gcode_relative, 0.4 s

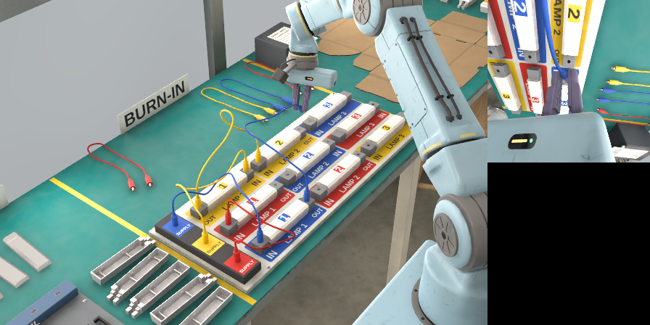R 600 -274 897, -9 25 -96, 95 31 0, 10. Base. Camera -180 797 1750, 53 -59 -61, -77 -64 -4

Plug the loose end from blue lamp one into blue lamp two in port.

G91 G1 X-24.2 Y-8.7 Z-5.3 A12.2 B3.9 C-7.8 S0.0
